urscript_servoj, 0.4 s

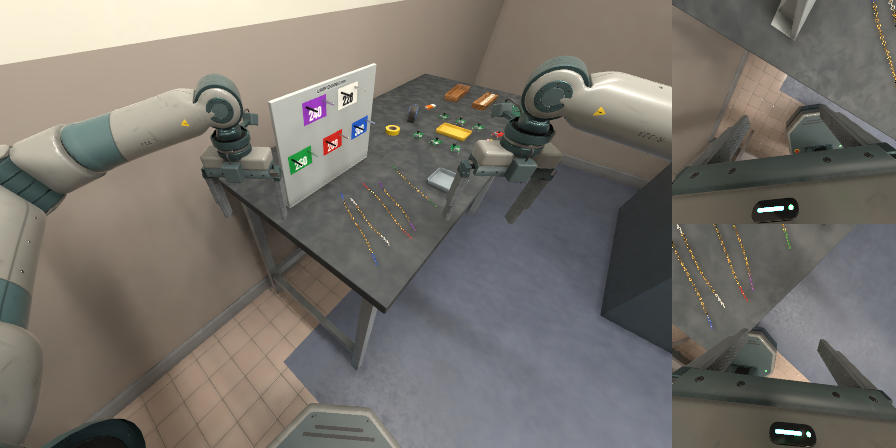R joints 96 53 -85 114 -83 98 -119, 544 -285 1000, 0 0 -100, 0 -100 0, 128. L joints 84 45 -75 113 -89 102 -113, 556 230 963, 0 0 -100, 0 -100 0, 128. Torso joints 662. Base. Camera 134 6 1387, 68 4 -73, 6 -100 0
servoj([1.6782, 0.9243, -1.4809, 1.9822, -1.4420, 1.7042, -2.0723]) # right
rq_move(0) # right
servoj([1.4708, 0.7852, -1.3012, 1.9641, -1.5619, 1.7809, -1.9706]) # left
rq_move(0) # left
set_torso([0.662])
set_base([0.000, 0.000, 0.0000])

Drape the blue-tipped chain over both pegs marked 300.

servoj([1.6778, 0.9234, -1.4813, 1.9809, -1.4423, 1.7043, -2.0726]) # right
servoj([1.4704, 0.7847, -1.3016, 1.9626, -1.5623, 1.7808, -1.9718]) # left
set_base([0.007, -0.094, 0.2297])
